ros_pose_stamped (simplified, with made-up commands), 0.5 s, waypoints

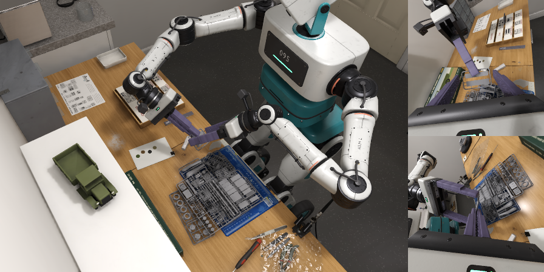R 484 2 183, -48 67 -57, 54 -30 -79, 3. L 470 21 184, 58 -53 -62, -81 -41 -42, 102. Base. Camera 856 643 1127, -33 -52 -79, -86 51 2
right_pose: {position: {x: 0.4838, y: 0.0021, z: 0.1828}, orientation: {x: -0.801, y: -0.382, z: 0.080, w: 0.454}}
right_gripper: {position: 0.0030}
left_pose: {position: {x: 0.4699, y: 0.0206, z: 0.1838}, orientation: {x: 0.717, y: -0.542, z: 0.437, w: 0.039}}
left_gripper: {position: 0.1017}
base: {forward: 0.0000, left: 0.0000, turn_left: 0.000}

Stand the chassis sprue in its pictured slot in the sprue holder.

right_pose: {position: {x: 0.4889, y: -0.0084, z: 0.1766}, orientation: {x: -0.802, y: -0.392, z: 0.082, w: 0.444}}
right_gripper: {position: 0.0003}
left_pose: {position: {x: 0.4611, y: 0.0326, z: 0.1921}, orientation: {x: 0.723, y: -0.536, z: 0.433, w: 0.051}}
left_gripper: {position: 0.1019}
